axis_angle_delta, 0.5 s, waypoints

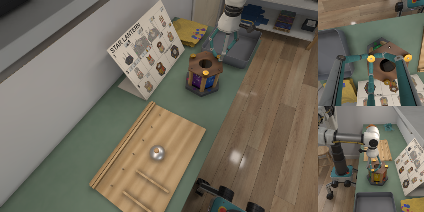R 414 -559 150, 0 0 -100, 64 77 0, 19, tips 0 -15 198, 14 8 199, -14 9 198. Base. Camera 312 67 706, 33 -41 -85, -86 -51 -8

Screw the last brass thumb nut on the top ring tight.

position: 0.0 0.0 0.1; rotation: -0.11 -0.02 -0.99 0.4; gripper: 3.2; thumb: 0.0 -0.8 0.1; index: 0.5 0.3 0.1; middle: -0.5 0.3 0.0
base: 0.0 0.0 0.0
